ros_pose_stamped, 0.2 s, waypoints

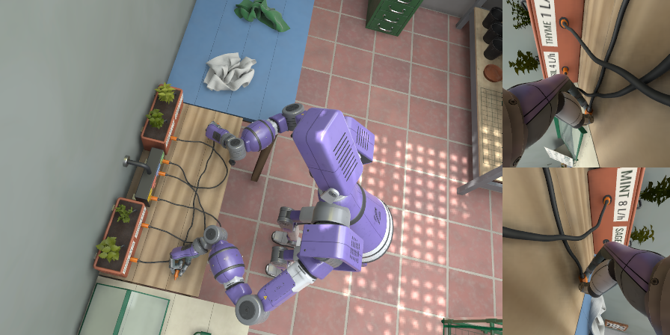R 535 -311 17, 3 -77 -64, 100 0 4, 3, tips 15 34 124, 16 59 125, 7 44 67, -10 41 59. L 533 323 16, 2 77 -64, -100 -1 -4, 2, tips 14 -34 125, 16 -59 126, 7 -43 67, -10 -40 59. Base. Camera 417 487 1541, -4 -39 -92, -97 -20 13
right_pose: {position: {x: 0.5353, y: -0.3107, z: 0.0175}, orientation: {x: 0.648, y: 0.633, z: -0.286, w: 0.313}}
right_gripper: {position: 0.0025}
right_thumb: {thumb_x: 0.0149, thumb_y: 0.0338, thumb_z: 0.1238}
right_index: {index_x: 0.0157, index_y: 0.0586, index_z: 0.1248}
right_middle: {middle_x: 0.0068, middle_y: 0.0439, middle_z: 0.0671}
right_ring: {ring_x: -0.0098, ring_y: 0.0407, ring_z: 0.0589}
left_pose: {position: {x: 0.5326, y: 0.3235, z: 0.0160}, orientation: {x: -0.648, y: 0.633, z: 0.288, w: 0.309}}
left_gripper: {position: 0.0022}
left_thumb: {thumb_x: 0.0141, thumb_y: -0.0341, thumb_z: 0.1249}
left_index: {index_x: 0.0160, index_y: -0.0593, index_z: 0.1262}
left_middle: {middle_x: 0.0066, middle_y: -0.0434, middle_z: 0.0666}
left_ring: {ring_x: -0.0099, ring_y: -0.0405, ring_z: 0.0585}
base: {forward: 0.0000, left: 0.0000, turn_left: 0.000}

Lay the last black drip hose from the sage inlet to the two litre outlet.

right_pose: {position: {x: 0.5130, y: -0.3085, z: 0.0385}, orientation: {x: 0.638, y: 0.643, z: -0.292, w: 0.307}}
right_gripper: {position: 0.0000}
right_thumb: {thumb_x: 0.0169, thumb_y: 0.0522, thumb_z: 0.1173}
right_index: {index_x: 0.0185, index_y: 0.0412, index_z: 0.1177}
right_middle: {middle_x: 0.0068, middle_y: 0.0439, middle_z: 0.0653}
right_ring: {ring_x: -0.0098, ring_y: 0.0415, ring_z: 0.0575}
left_pose: {position: {x: 0.5111, y: 0.3213, z: 0.0370}, orientation: {x: -0.639, y: 0.643, z: 0.294, w: 0.303}}
left_gripper: {position: 0.0000}
left_thumb: {thumb_x: 0.0158, thumb_y: -0.0462, thumb_z: 0.1209}
left_index: {index_x: 0.0175, index_y: -0.0473, index_z: 0.1223}
left_middle: {middle_x: 0.0066, middle_y: -0.0434, middle_z: 0.0636}
left_ring: {ring_x: -0.0099, ring_y: -0.0413, ring_z: 0.0572}
